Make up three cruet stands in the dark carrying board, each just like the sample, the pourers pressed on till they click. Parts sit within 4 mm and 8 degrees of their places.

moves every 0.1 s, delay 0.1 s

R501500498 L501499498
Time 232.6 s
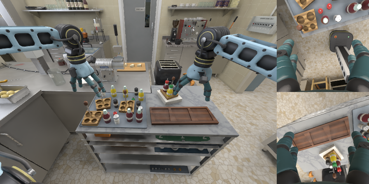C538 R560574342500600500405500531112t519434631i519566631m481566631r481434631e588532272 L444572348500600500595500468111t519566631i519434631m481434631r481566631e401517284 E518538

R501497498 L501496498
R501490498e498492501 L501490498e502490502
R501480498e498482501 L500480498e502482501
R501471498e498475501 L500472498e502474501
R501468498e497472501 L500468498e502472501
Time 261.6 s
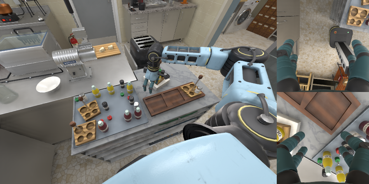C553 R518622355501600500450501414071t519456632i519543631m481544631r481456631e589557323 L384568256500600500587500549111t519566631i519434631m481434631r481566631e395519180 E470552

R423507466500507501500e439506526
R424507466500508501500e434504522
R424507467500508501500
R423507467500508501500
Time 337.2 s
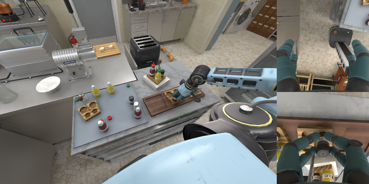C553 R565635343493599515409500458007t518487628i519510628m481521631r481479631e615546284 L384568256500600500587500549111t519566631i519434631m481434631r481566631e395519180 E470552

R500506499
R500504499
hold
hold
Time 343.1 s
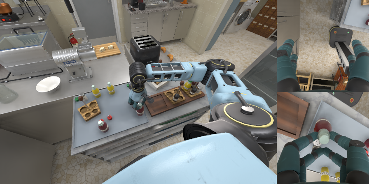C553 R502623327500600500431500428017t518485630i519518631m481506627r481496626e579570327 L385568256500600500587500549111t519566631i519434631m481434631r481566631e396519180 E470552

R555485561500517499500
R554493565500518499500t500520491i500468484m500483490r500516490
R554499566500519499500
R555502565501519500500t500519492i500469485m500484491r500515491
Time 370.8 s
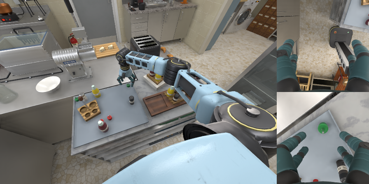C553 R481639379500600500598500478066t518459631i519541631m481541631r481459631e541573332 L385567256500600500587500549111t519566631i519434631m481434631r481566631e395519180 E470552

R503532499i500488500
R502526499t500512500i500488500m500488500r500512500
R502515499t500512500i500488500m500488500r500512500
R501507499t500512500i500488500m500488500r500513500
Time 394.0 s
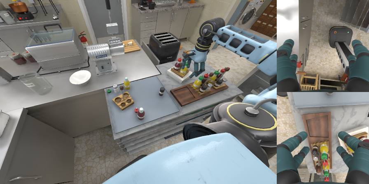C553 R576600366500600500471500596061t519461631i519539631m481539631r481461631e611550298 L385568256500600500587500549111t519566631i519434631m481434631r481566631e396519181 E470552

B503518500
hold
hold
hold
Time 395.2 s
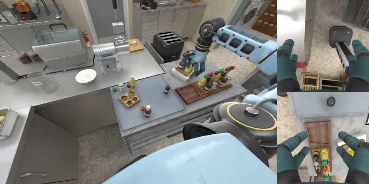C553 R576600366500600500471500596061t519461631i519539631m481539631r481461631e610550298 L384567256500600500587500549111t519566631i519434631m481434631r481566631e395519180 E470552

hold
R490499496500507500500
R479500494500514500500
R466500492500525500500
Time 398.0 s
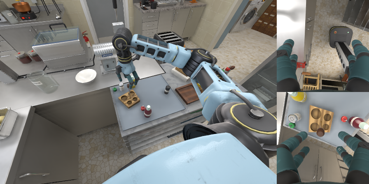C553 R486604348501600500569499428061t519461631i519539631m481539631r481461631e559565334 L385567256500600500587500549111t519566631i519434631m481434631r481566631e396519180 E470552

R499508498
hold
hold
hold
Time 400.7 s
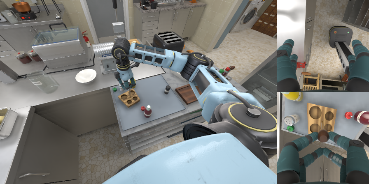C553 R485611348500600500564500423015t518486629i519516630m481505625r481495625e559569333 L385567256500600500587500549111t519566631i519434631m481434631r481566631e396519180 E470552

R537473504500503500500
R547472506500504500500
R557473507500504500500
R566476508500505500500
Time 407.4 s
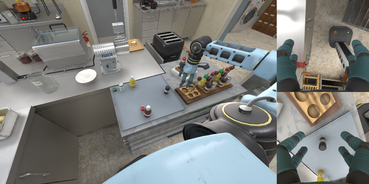C553 R570618363500600500476500403072t519456631i519544631m481543631r481457631e610551299 L384567256500600500587500549111t519566631i519434631m481434631r481566631e395519180 E470552

R468533500501536500500
R473528500501529500500
R480522500500520501500
R489513499500511501500
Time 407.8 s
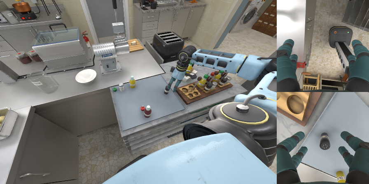C553 R559630364501600500437500422072t519456631i519544631m481543631r481456631e605557306 L384568256500600500587500549111t519566631i519434631m481434631r481566631e395519180 E470552

hold
hold
hold
hold
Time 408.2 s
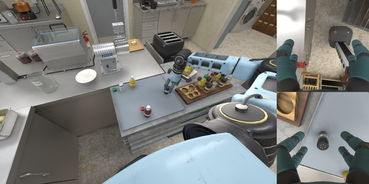C553 R557632364500600500432500427072t519456631i519544631m481543631r481456631e605557307 L384567256500600500587500549111t519566631i519434631m481434631r481566631e395519180 E470552

hold
hold
hold
R501500500
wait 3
R500508499t500506501i500496500m500495501r500504500
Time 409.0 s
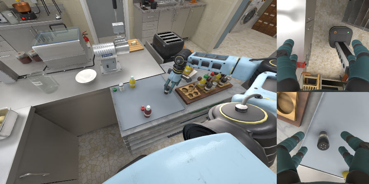C553 R557632364500600500432500427072t519456631i519544631m481543631r481456631e605557307 L384567256500600500587500549111t519566631i519434631m481434631r481566631e395519180 E470552

R499516499t500513501i500488500m500487501r500512500
R499519499m500488500
R499515499t500512500i500488500m500489500r500512500
R500509499t500512500i500488500m500488500r500512500
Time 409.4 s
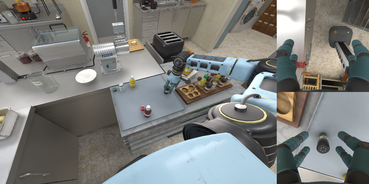C553 R557636364500600500432500426054t519466632i519536631m481535632r481464631e604558308 L384567256500600500587500549111t519566631i519434631m481434631r481566631e395519180 E470552

Rt500513500i500488500m500488500r500512500
Rt500506500i500487500m500488500r500513500
Rt500506500i500494500m500494500r500506500
Ri500494500m500499500r500501500
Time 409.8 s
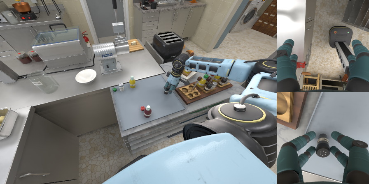C553 R557639364500600500432500427027t519479632i519523631m481523632r481477632e604559308 L384567256500600500587500549111t519566631i519434631m481434631r481566631e395519180 E470552

R501498499t500505499i500496499m500494498r500506498
R501490498t500506497i500492497m500488496r500511496
R503480497500502500500t499500500i500499500m500495499r500506499
R511467493500510500500m500494499r500506499
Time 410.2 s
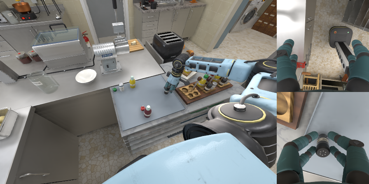C553 R557637364500600500432500427014t519485630i519515630m481522632r481478631e604558308 L384567256500600500587500549111t519566631i519434631m481434631r481566631e395519180 E470552

R520460487500520500500m500493499r500507499
R529464477500529500500m500492499r500508499e521478469
R534474470500535500500m500491498r500509498e522478461
R538488465500538500500r500510498
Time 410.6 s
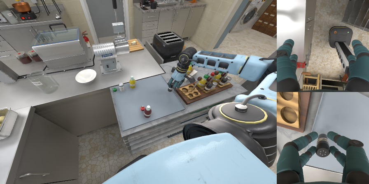C553 R563626359500600501418500443018t518483631i519517631m481522632r481478632e610551299 L385567256500600500587500549111t519566631i519434631m481434631r481566631e395519180 E470552

R540498464499539500500m500490498
R545504470499539500500m500489497r500511497
R548506480499539500500m500488497r500512497
R549508495500537500500m500487496r500512496
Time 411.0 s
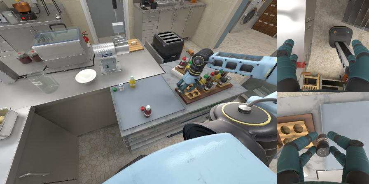C553 R574625350500600501402500478018t518483631i519517631m481522632r481479632e614546289 L384567256500600500587500549111t519566631i519434631m481434631r481566631e395519180 E470552

R546509507500533500500r500513496
R536510513500524500500m500486496r500514496
R523511511500515500500m500485495r500514495
R512509507m500484495r500515495
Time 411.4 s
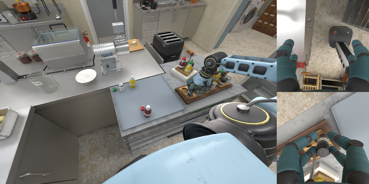C553 R589628350500600500401500516018t518483631i519517631m481522632r481479632e615543284 L384567256500600500587500549111t519566631i519434631m481434631r481566631e395519181 E470552

Rm500484494r500516495
Rm500483494r500516494
Rm500482494r500517494
Rm500482493
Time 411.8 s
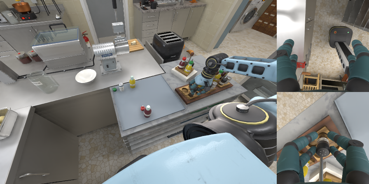C553 R592630352500600500402500522018t518483631i519517631m481521632r481479632e614544285 L384567256500600500587500549111t519566631i519434631m481434631r481566631e395519180 E470552

Rm500481493r500518493
Rr500519493
R500500498m500480492r500520492
R500502498m500479492
R500504498r500521492
R500506499m500478491r500522491e500504502
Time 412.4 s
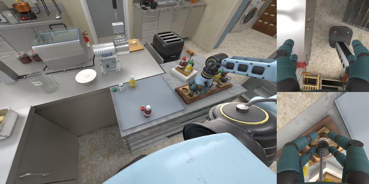C553 R592630352500600500402500522018t518483631i519517631m481521632r481479632e614544285 L384567256500600500587500549111t519566631i519434631m481434631r481566631e395519180 E470552

R500507499e500504502
R500507499m500477490r500523491e500505502
R500507498m500476490r500523490
R500506498r500524490
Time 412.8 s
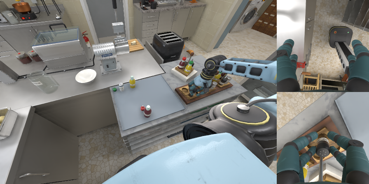C553 R592633352500600500402500522018t518483631i519517631m481521632r481479632e614545286 L384567256500600500587500549111t519566631i519434631m481434631r481566631e395519180 E470552

R500506499m500475489
R500506499r500525489
Rm500474489r500526489
Rm500474488r500526488
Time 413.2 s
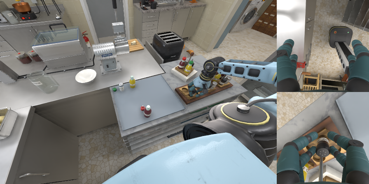C553 R592635352500600500402500522018t518483631i519517631m481521632r481479632e614546287 L384567256500600500587500549111t519566631i519434631m481434631r481566631e395519180 E470552

Rm500473488r500527488
hold
Rm500472487r500528487
hold
Rt500488500i500512500m500483490r500517490
Rt500476500i500524500m500496495r500504495
R500498499t500475499i500526499m500503496r500497496
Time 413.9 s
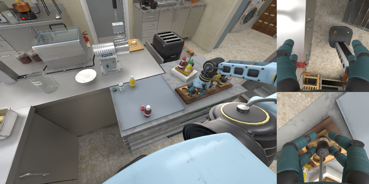C553 R592636352500600500402500522028t518477632i519521632m481521631r481479631e614546287 L384567256500600500587500549111t519566631i519434631m481434631r481566631e395519180 E470552

R500496499i500519499m500507498r500493498
R499491499m500510500r500490500
R498482499i500504500m500515502r500485502
R491470500m500516502r500484502
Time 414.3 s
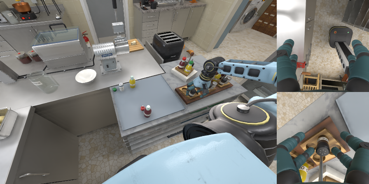C553 R592634352500600500402500522071t518456631i519543631m481528629r481472629e614546287 L384567256500600500587500549111t519566631i519434631m481434631r481566631e395519180 E470552

R479455501m500513502r500487502
R461450502500497500500
R444453503500492500500
R430464503499488500500m500502500r500498500
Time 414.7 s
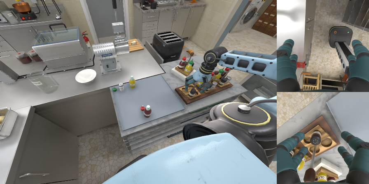C553 R584621353500600501402500521072t518456631i519544631m481542631r481458631e614544285 L384567256500600500587500549111t519566631i519434631m481434631r481566631e395519181 E470552

R422476502499485500500
R417486500500484500500m500501500r500499500
R416494499500483500500
R416499498500483501500
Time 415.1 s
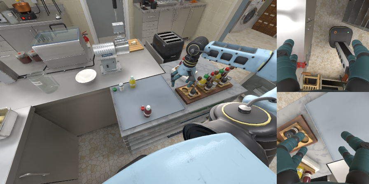C553 R560613354501600500400501504072t518456631i519544631m481543631r481456631e611549296 L384567256500600500587500549111t519566631i519434631m481434631r481566631e395519180 E470552

R416503498500483501500e461529554
R416505499500483501500e453528552
R416507501501483501500
R417508503500483501500
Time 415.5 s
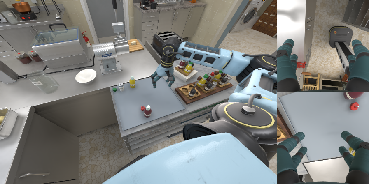C553 R529615354501600500401501483072t518456631i519544631m481544631r481456631e595561317 L384567256500600500587500549111t519566631i519434631m481434631r481566631e395519180 E470552

R417510506500484501500
R418510511500484501500
R419510516501483501500
R421511521501483501500
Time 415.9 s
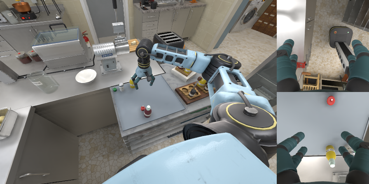C553 R505617357501600499406500467072t518456631i519544631m481544631r481456631e579567327 L385567256500600500587500549111t519566631i519434631m481434631r481566631e395519180 E470552

R424514527501483501500
R432520529501485501500
R445528528501489501500
R463532521502493501500
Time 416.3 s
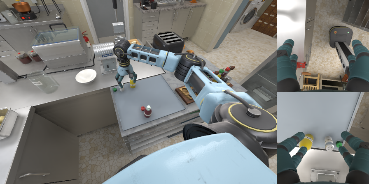C553 R479624367501600498414500449072t518456631i519544631m481544631r481456631e547570333 L385568256500600500587500549111t519566631i519434631m481434631r481566631e396519180 E470552

R481530513
R494523506
hold
hold
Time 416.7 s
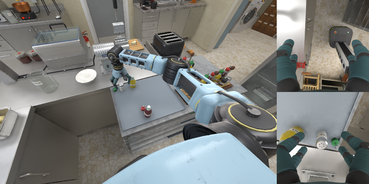C553 R473631370501600500415500447072t518456631i519544631m481544631r481456631e540572332 L385568255500600500587500549111t519566631i519434631m481434631r481566631e396519180 E470552

hold
hold
R501500500500500500500
hold
hold
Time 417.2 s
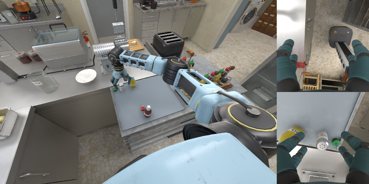C553 R473632370500600500415500447072t518456631i519544631m481544631r481456631e540573332 L385568256500600500587500549111t519566631i519434631m481434631r481566631e396519180 E470552

R503508500t501507500i500494500m500494500r500506500
R503515500t501513500i500488500m500488500r500512500
R503518500t500513500i500488500m500488500r500512500
R502515500t500512500i500488500m500488500r500512500
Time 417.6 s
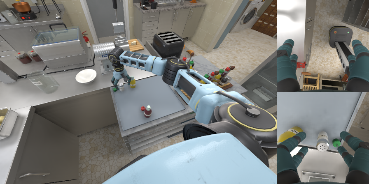C553 R474635370500600500415500447057t519464631i519538631m481537631r481463631e540574331 L385567256500600500587500549111t519566631i519434631m481434631r481566631e395519180 E470552

R502509500t500512500i500488500m500488500r500512500
Rt500511500i500488500m500488500r500512500
R502501499t500510500i500488500m500488500r500512500
Rt500502500i500495499m500495499r500504499
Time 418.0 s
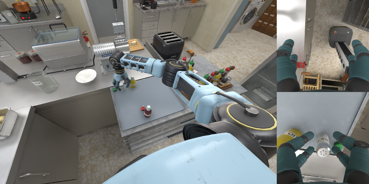C553 R474638371500600500415500447033t519477631i519526631m481526631r481474631e539575331 L385567256500600500587500549111t519566631i519434631m481434631r481566631e396519180 E470552

Rt500504499i500492498m500491498r500508498
R501498499t500506498i500489496m500487496r500513496
R502490499m500487496r500513496
R505478499
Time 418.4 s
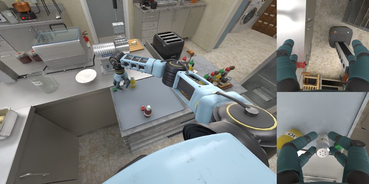C553 R474639370500600500415500447018t519483630i519517630m481521631r481478631e539575331 L385567256500600500587500549111t519566631i519434631m481434631r481566631e395519180 E470552

R516460498500499500500i500498499
R530446497500498500500m500488496
R547441496500495500500
R561444495500493500500
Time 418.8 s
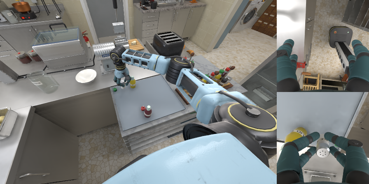C553 R479626370500600500416500446008t519487629i519510627m481521631r481478631e550570333 L385568255500600500587500549111t519566631i519434631m481434631r481566631e396519180 E470552

R571452495499490500500
R577458494499489500500
R580465493499488499500
R582469493499488499500
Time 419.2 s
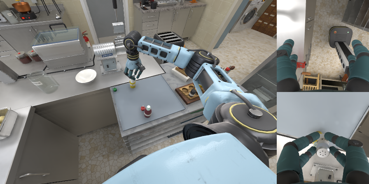C553 R501610368499600501422500437008t519487629i519511627m481521631r481478631e571564331 L385567256500600500587500549111t519566631i519434631m481434631r481566631e395519180 E470552

R583474493499487499500
R584476493499487499500
R585478492499487499500
R585478492499488499500
